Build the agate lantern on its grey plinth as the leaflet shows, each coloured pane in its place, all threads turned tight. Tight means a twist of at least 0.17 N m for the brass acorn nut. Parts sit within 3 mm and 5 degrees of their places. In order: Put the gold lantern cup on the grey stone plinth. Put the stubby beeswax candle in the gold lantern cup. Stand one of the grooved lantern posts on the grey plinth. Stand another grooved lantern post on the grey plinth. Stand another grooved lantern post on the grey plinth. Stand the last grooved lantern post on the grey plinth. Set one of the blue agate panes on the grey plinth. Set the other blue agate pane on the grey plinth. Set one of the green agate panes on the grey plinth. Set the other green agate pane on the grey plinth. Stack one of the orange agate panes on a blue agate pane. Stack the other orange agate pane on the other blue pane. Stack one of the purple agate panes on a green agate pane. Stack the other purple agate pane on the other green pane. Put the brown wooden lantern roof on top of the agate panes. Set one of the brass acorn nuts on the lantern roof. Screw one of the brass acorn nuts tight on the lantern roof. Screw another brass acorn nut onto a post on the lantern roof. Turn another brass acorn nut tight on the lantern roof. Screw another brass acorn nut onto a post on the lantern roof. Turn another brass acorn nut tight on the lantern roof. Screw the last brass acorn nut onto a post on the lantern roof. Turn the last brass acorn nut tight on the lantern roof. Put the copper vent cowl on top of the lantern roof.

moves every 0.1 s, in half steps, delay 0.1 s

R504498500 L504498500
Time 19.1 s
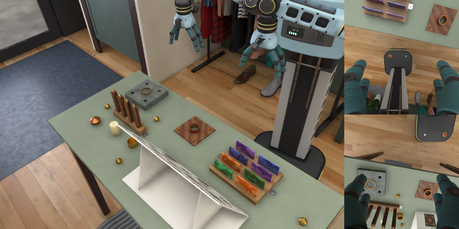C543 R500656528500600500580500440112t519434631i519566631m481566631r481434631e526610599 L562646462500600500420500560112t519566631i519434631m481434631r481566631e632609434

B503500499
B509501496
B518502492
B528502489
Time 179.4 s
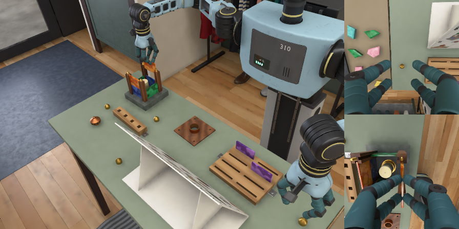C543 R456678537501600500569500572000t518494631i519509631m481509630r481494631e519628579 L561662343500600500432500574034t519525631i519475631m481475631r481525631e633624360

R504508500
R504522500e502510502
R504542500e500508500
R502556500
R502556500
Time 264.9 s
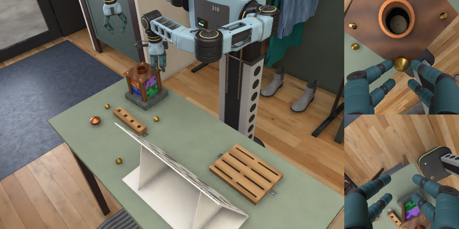C543 R416662588500600500598500520034t518475632i519526631m481525631r481475631e452629651 L469683529502600500498500600027t519521631i519478631m481481631r481519630e519629472

L490500519500340500500
L486500517500342500500m500499500r500501500
L483500513500344500500
L485500509500370500500
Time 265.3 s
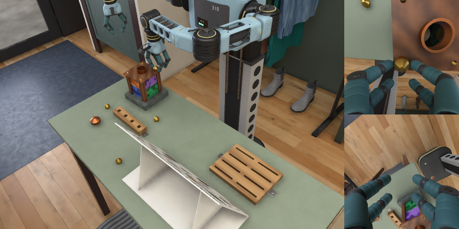C543 R416662587500600500598500520034t518475632i519526631m481525631r481475631e452629652 L467683532501600501421500561027t518522631i519478631m481479631r481521631e518629475

L492498503500416500500
hold
hold
L502500500
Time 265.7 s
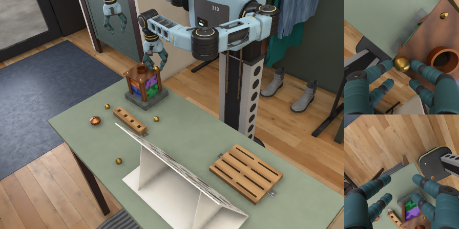C543 R416662588500600500598500520034t518475632i519526631m481525631r481475631e452629652 L465683533501600502400500508027t518522631i519478631m481479631r481521631e517629476

hold
hold
Lt500495500i500505500m500504500r500496500
hold
Li500505500m500504500r500496500
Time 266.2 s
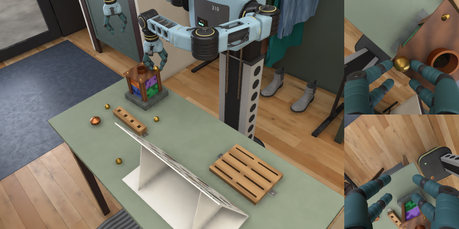C543 R416662588500600500598500520034t518475632i519526631m481525631r481475631e452629652 L465683533501600502400500507026t518521631i519479631m481479631r481521631e517629476

Lt500501500i500501500m500504500r500496500
Lt500496499i500506498m500504499r500496499
Lt500491497i500514495m500511496r500489496
Lt500485494i500521491m500517492r500483492
Li500521491m500516492r500484492
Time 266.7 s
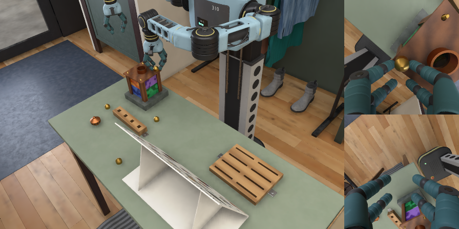C543 R416662588500600500598500520034t518475632i519526631m481525631r481475631e452629652 L465683533500600502400500507019t518518631i519483631m481489629r481511629e517629476

L508498499500526502500t500485495i500522491m500512495r500488495
L514498495500574502500r500491497
L521498492500618502500t500486495m500509497
L523498488500644500500m500509496r500491496
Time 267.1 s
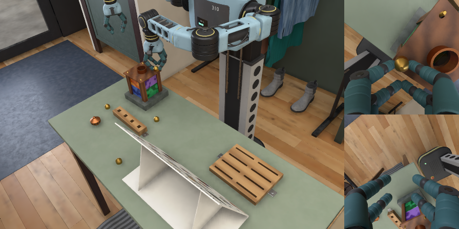C543 R416662588500600500598500520034t518475632i519526631m481525631r481475631e452629652 L465684533500600502402500520017t518517631i519483631m481494627r481506627e517629476

L522498484500654500500
L518498481500658500500t500488495i500519492m500506496r500494496
L512498479500658500500m500506497r500494497
L508498477500660500500
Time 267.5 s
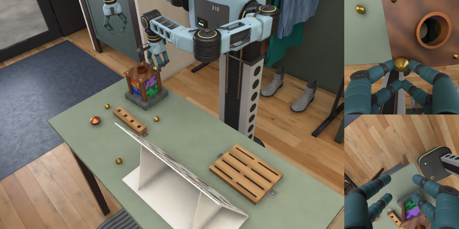C543 R416662587500600500598500520034t518475632i519526631m481525631r481475631e452629652 L468684531501600501448500585017t519516631i519483631m481494627r481506627e519629473

L502498476500660500500t500486495i500522491m500509496r500491496
L496498478500660500500i500523490
L486500479502660502500t500487495
L477502484502660500500t500489496i500521491
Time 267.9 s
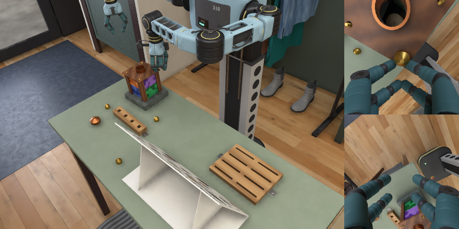C543 R417662587500600500598500520034t518475632i519526631m481525631r481475631e452629651 L470683527502600499533500594012t518512630i519484631m481494627r481506627e520629471

L473502492502662500500t500496499i500513495m500507497r500493497
L474498498500660502500t500508504i500490504m500492504r500509504
L476498502500656502500i500489505
L486498501500614502500m500492503
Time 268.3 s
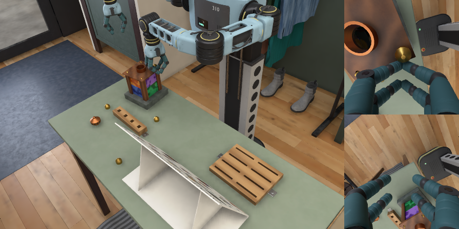C543 R416662587500600500598500520034t518475632i519526631m481525631r481475631e452629652 L466684524501600499594500534000t518508628i519494628m481493628r481507628e520629471

L494498499500566500500t500504501i500494502
Li500496501
Lt500501500
Lt500499500
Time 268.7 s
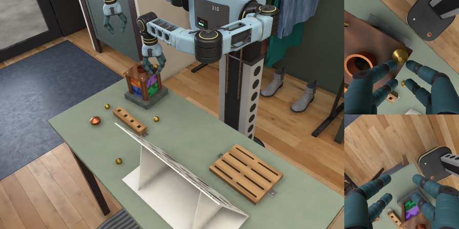C543 R417662587500600500598500520034t518475632i519526631m481525631r481475631e452629652 L464683524500600498599500484014t518515631i519485631m481486631r481514631e519629472

Lt500499500
Li500499500
Lt500507500i500492500m500493500r500507500
Li500491500
Li500490500
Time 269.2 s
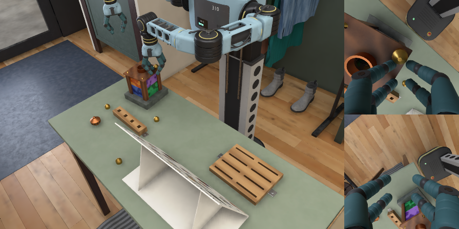C543 R416662588500600500598500520034t518475632i519526631m481525631r481475631e452629652 L464683524500600498599500484016t518515631i519483631m481485631r481515631e519629472

Li500497500
L506498501500486500500i500501500
L512498499500442500500
L518498502500394500500i500503500
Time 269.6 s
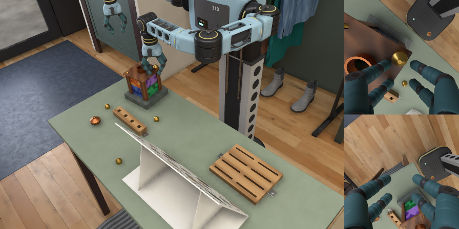C543 R416662588500600500598500520034t518475632i519526631m481525631r481475631e452629652 L464683524500600498599500485029t518521631i519476631m481479631r481521631e519629472

L524498504500360500500
L525498508500346500500
L523500514500342500500
L519500518500340500500
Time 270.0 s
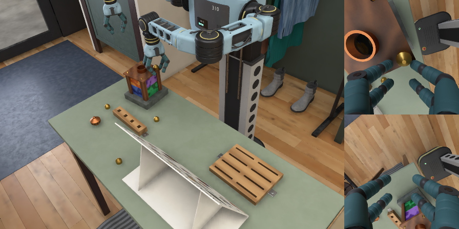C543 R416662587500600500598500520034t518475632i519526631m481525631r481475631e452629652 L466683525501600499587500549027t518521631i519478631m481479631r481521631e520629471

L514500521500340500500
L510500523500340500500
L504500524500340500500
L496500522500338500500
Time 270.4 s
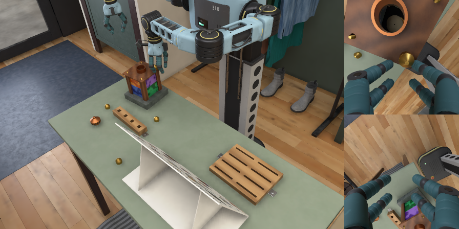C543 R417662588500600500598500520034t518475632i519526631m481525631r481475631e452629651 L469683529502600500506500600029t518524631i519479631m481479631r481521631e519629472

L490500519500338500500t501497500
L486500517500338500500t501496499
L485500513500338500500
L483498511500338500500t500497499
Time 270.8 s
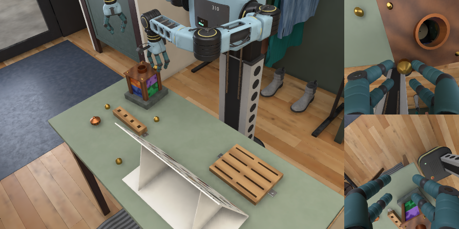C543 R416662588500600500598500520034t518475632i519526631m481525631r481475631e452629651 L467683532501600501426500567027t519522631i519479631m481479631r481521631e518628475

L481500508500340500500t500499500
L482500504500352500500
L486500501500384500500t500501501
L492498499500422500500t500501500
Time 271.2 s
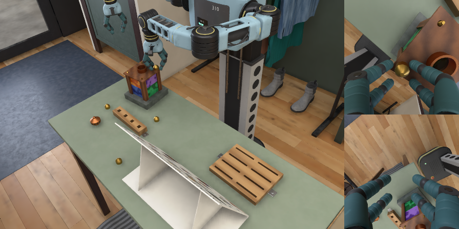C543 R417662588500600500598500520034t518475632i519526631m481525631r481475631e452629652 L464683533500600502400500496025t519520631i519479631m481479631r481521631e517628476

L498498498500458500500
hold
hold
hold
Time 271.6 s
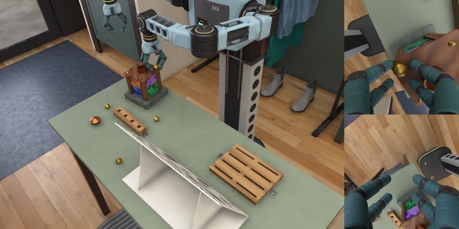C543 R416662587500600500598500520034t518475632i519526631m481525631r481475631e452629652 L463683533500600502407500463026t519521631i519479631m481479631r481521631e516627477

L502500500
hold
L502500504
L501498512
L502498520t500496500i500506500m500505500r500495500
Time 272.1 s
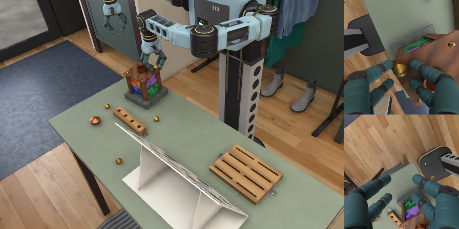C543 R416662587500600500598500520034t518475632i519526631m481525631r481475631e452629652 L462683533500600502407500463026t519521631i519479631m481479631r481521631e516627477

hold
Lt500496500i500506500m500505500r500495500
Lt500499500i500503499m500502500
L502500502t500494498i500511496m500508497r500491497
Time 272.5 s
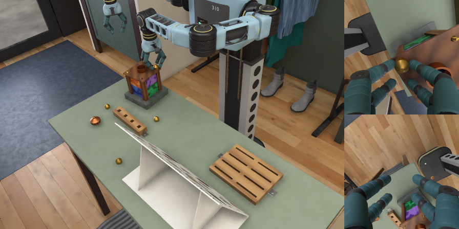C543 R416662588500600500598500520034t518475632i519526631m481525631r481475631e452629651 L462683536500600502407500463021t519519631i519482632m481483631r481517631e515627479

Lt500488495i500518492m500515493r500484493
L504500502500514500500t500486494i500522490m500519491r500482491
L510500503500552500500i500521491m500513494
L518500502500592500500t500486495i500522491m500510496r500491496
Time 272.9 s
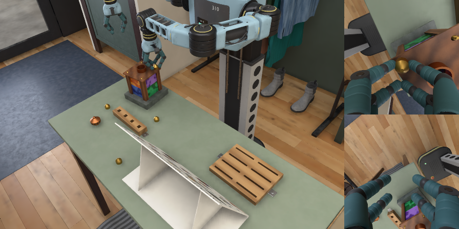C543 R416662587500600500598500520034t518475632i519526631m481525631r481475631e452629651 L462683536500600502406500466018t519517630i519484631m481494627r481506627e515627479

L522498500500622502500m500509496
L524498498500634502500
L523498494500638500500
L521498490500640500500
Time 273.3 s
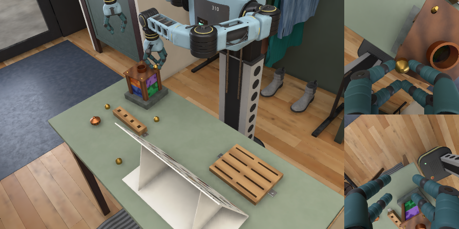C543 R416662587500600500598500520034t518475632i519526631m481525631r481475631e452629652 L465683536500600501405500530017t519517630i519484631m481494627r481506627e516628478

L519498486500642500500
L518498483502642500500
L514498481500642500500
L510498481500628500500
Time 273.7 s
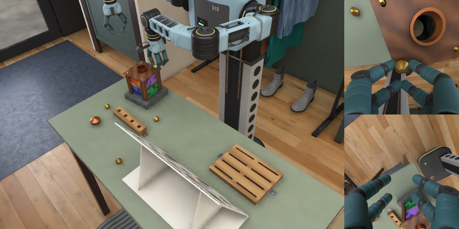C543 R416662588500600500598500520034t518475632i519526631m481525631r481475631e452629652 L468683534502600501454500589018t519517630i519483631m481494627r481506627e517628476

L507498487500590500500
L503500494
hold
hold
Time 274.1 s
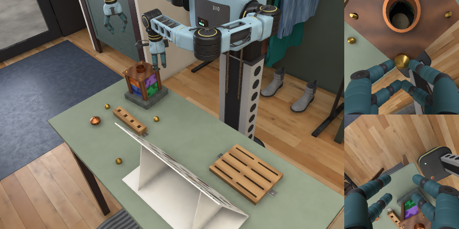C543 R417662587500600500598500520034t518475632i519526631m481525631r481475631e452629652 L469683531502600499499501600019t520517630i519482632m481494627r481506627e518628474

hold
hold
L500500500500500500500
hold
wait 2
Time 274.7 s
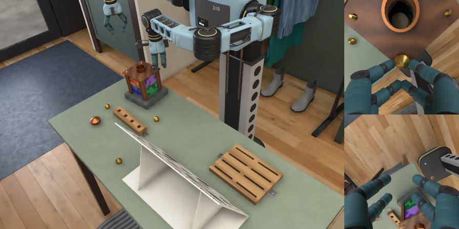C543 R417662587500600500598500520034t518475632i519526631m481525631r481475631e452629651 L469683531503600499500501600019t520517630i519482632m481494627r481506627e518628474

Lt499487495i500524489
Lt499491497i500518493m500503499r500497499
Lt499499499i500505497m500492502r500508502
Lt499505501i500497499m500484504r500516504
Lt499506500i500495499r500516503
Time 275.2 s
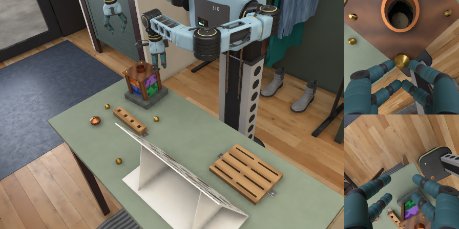C543 R417662588500600500598500520034t518475632i519526631m481525631r481475631e452629651 L469683531503600499500501600020t519518630i519481632m481491628r481509628e518628474

Lt500506500
Lt500503500m500495501
Lt500500501i500499500
L504498500500498500500
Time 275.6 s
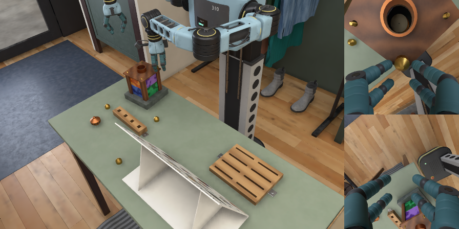C543 R416662588500600500598500520034t518475632i519526631m481525631r481475631e452629652 L469683531503600499500501600031t518524631i519477631m481479631r481522631e518628474

L502498502502486502500t500499500m500499500
L499500506502472502500
L499500506502474502500
hold
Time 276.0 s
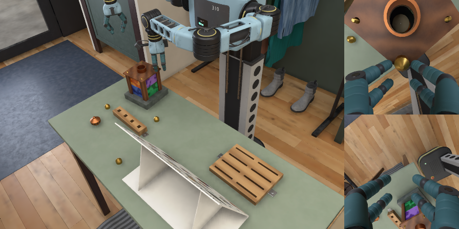C543 R416662588500600500598500520034t518475632i519526631m481525631r481475631e452629652 L469683532502600500490500599030t518523631i519477631m481478631r481523631e518628474

hold
hold
hold
Lt500495500i500505500m500505500r500496500
hold
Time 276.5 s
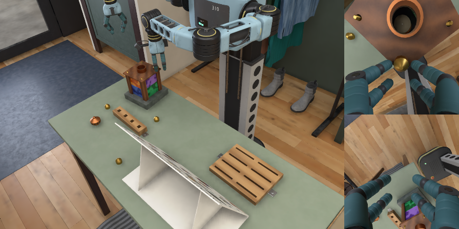C543 R416662588500600500598500520034t518475632i519526631m481525631r481475631e452629652 L469683532502600500487500599029t518523631i519477631m481478631r481523631e518628474

Li500505500m500505500r500496500
Lt500495500i500505500m500505500r500496500
Lt501500500i500499500r500496500
Lr500496500
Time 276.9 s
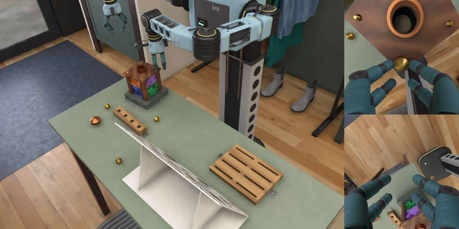C543 R416662587500600500598500520034t518475632i519526631m481525631r481475631e452629651 L469683532502600500487500599021t518518631i519481631m481483631r481518631e518628474

Lt500495498i500509497m500506498r500494498
Lt500489496i500517494m500513494r500488495
L502500498500508500500t499485495i500524491m500519491r500482492
L503498492500548500500t500486494i500522491
L501498486500586500500t500486495i500522491
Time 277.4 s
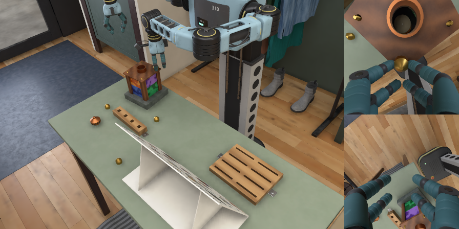C543 R416662587500600500598500520034t518475632i519526631m481525631r481475631e452629651 L468684532502600500488500599018t519517631i519482631m481494627r481507627e518628474

L501498486500582500500m500509496r500491496
hold
hold
hold
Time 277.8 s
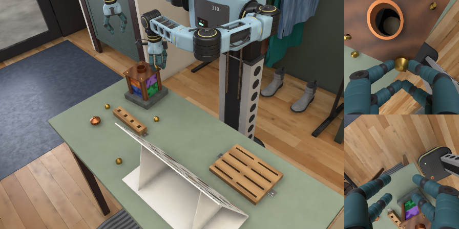C543 R416662587500600500598500520034t518475632i519526631m481525631r481475631e452629652 L468684530502600499528500596018t519516631i519483631m481495627r481507627e518628474

hold
hold
L500498496502530500500
L499498492502556500500
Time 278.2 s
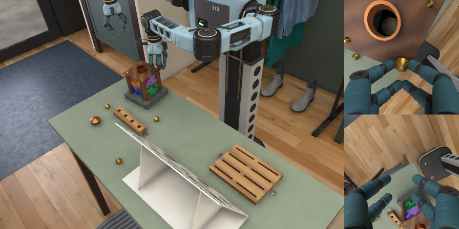C543 R416662588500600500598500520034t518475632i519526631m481525631r481475631e452629652 L468684530502600499530500595018t519516631i519483631m481495627r481507627e518629474

L497498490502570500500
L497498492500564502500
L499498494500550502500
L500498496500536500500
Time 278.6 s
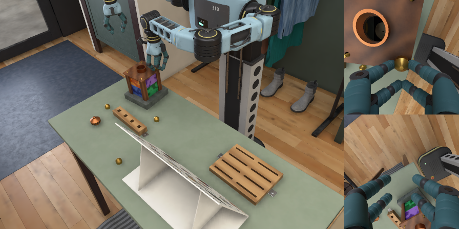C543 R417662587500600500598500520034t518475632i519526631m481525631r481475631e452629652 L467684529501600499561500579018t519517631i519483631m481495627r481507627e519629473

hold
hold
hold
hold
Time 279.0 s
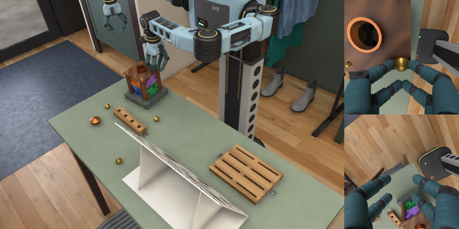C543 R416662587500600500598500520034t518475632i519526631m481525631r481475631e452629652 L467684528502600499570500572018t519517631i519483631m481495627r481507627e519629473

hold
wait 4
L498496498500530500500
L496496496500556500500
L494498495500570500500
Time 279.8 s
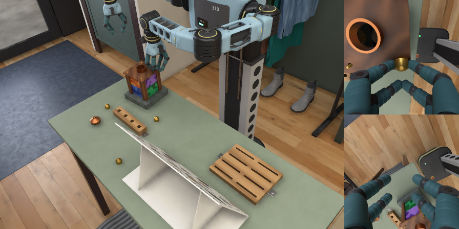C543 R416662587500600500598500520034t518475632i519526631m481525631r481475631e452629652 L467683528502600498575500566018t519516631i519483631m481495627r481507627e519629473

L494498495502564500500
L496498496502550500500
L498498498502534500500
L500498498500520502500
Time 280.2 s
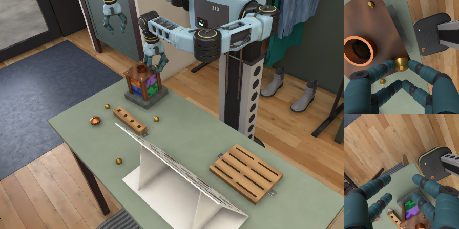C543 R416662587500600500598500520034t518475632i519526631m481525631r481475631e452629652 L466683527501600498593500538018t519516631i519483631m481495627r481507627e519629473

hold
hold
L502498500500502500500
hold
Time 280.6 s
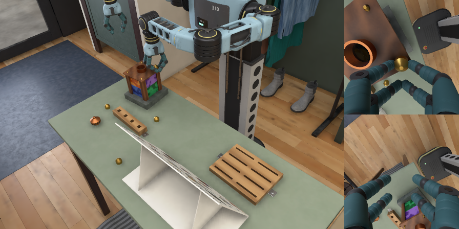C543 R416662588500600500598500520034t518475632i519526631m481525631r481475631e452629652 L465683527500600498595500532018t519516631i519483631m481495627r481507627e519629473

hold
L498498500500528500500
L494498499500556500500
L492498499500568500500
L494498499500564500500
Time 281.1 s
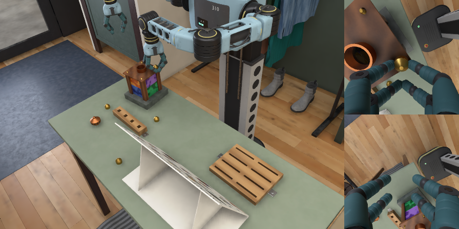C543 R417662587500600500598500520034t518475632i519526631m481525631r481475631e452629652 L465683527500600498599500515018t519516631i519483631m481495627r481507627e518629474

L496498500502550500500
L498498500502536500500
hold
L502498502500510500500
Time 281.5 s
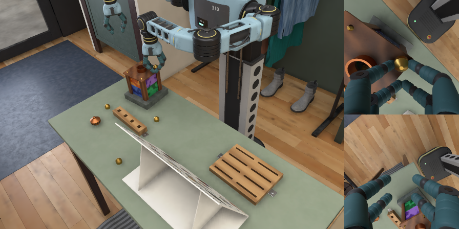C543 R416662587500600500598500520034t518475632i519526631m481525631r481475631e452629652 L463683527500600498599500488018t520516631i519483631m481495627r481507627e518629474

Li499520492r500492496
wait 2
Lt499480491i500530485m500517490r500483490
L502498500t499476488i500535480m500523485r500477485
L502498500500506500500t499474487i500537478m500523484r500476484
L500496500500516500500m500523484
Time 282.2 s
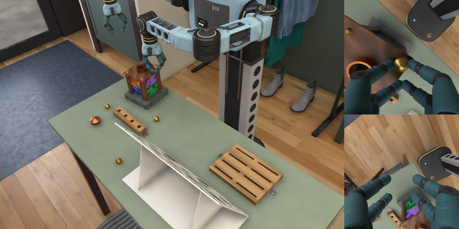C543 R416662587500600500598500520034t518475632i519526631m481525631r481475631e452629652 L463684527500600498599500486017t520516631i519483631m481496627r481506627e518629474

L500496500500520500500t499475487
hold
hold
hold
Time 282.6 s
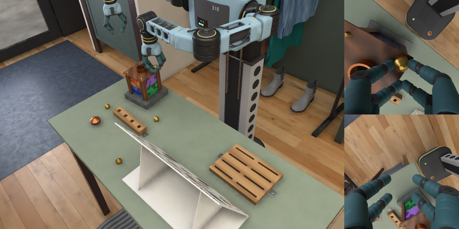C543 R416662587500600500598500520034t518475632i519526631m481525631r481475631e452629652 L463684527500600498598500479017t520516631i519483631m481496627r481506627e518629474

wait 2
Lt499487495i500520492m500512493r500487493
L504494500t501500500i500501500m500499500r500499500
Lt500502500i500498500m500498500r500502500
Lt500504500i500496500m500496500r500504500
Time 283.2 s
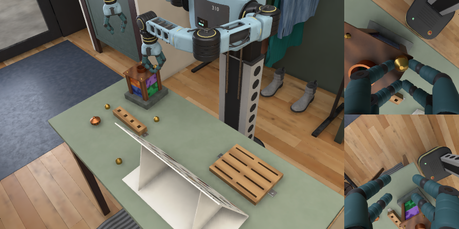C543 R416662587500600500598500520034t518475632i519526631m481525631r481475631e452629652 L463683527500600498597500477021t520518631i519481632m481494627r481507628e518629474

Lt499505499i500495499m500490501r500509501
Lt499505499i500495499m500488502r500511502
L502498498t499502500i500498500m500488503r500510503
Lm500492502r500508502
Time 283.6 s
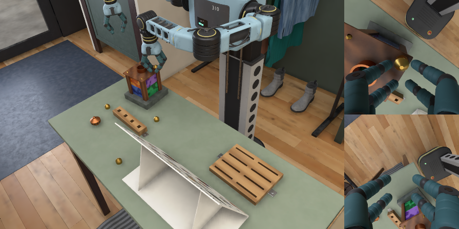C543 R417662588500600500598500520034t518475632i519526631m481525631r481475631e452629652 L463683527500600498597500477031t519523630i519477631m481484629r481517629e518629474

L504498498500492500500m500494502r500505502
L512500501500452500500r500504501
L518500502500404500500
L524500504500366500500
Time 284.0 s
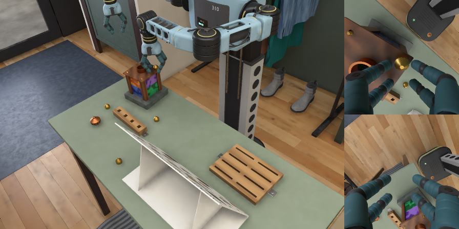C543 R416662588500600500598500520034t518475632i519526631m481525631r481475631e452629652 L463683527500600498600500490030t519523631i519477631m481478631r481522631e518629474

L526500506500348500500m500499500
L525498512500342500500
L521498516500340500500
L516498520500340500500
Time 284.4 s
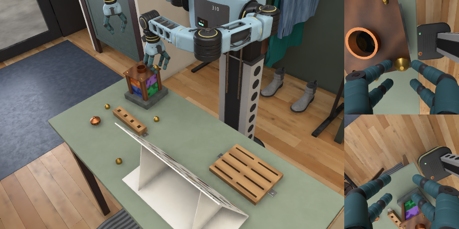C543 R416662587500600500598500520034t518475632i519526631m481525631r481475631e452629652 L467683528501600499575500566030t519523631i519477631m481477631r481523631e519628473

L512500523500340500500i500501500r500499500
L508502523500340500500t500496499i500507498m500506498r500494498
L502502524500340500500t499500500i500501500m500500501r500499500
L498502522500340500500t500496499i500507498m500507498r500493498
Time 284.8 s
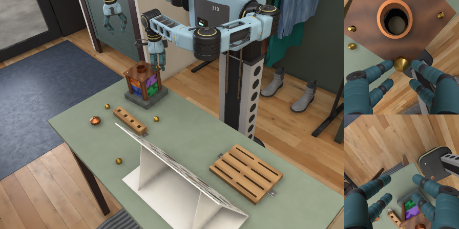C543 R416662588500600500598500520034t518475632i519526631m481525631r481475631e452629652 L468683532502600500495500600025t519521630i519480630m481479630r481520630e518628474

L494500520500350500500t500501501i500498501m500499501r500502501
L495500514500390500500
L497498508500438500500i500497501m500497501
hold
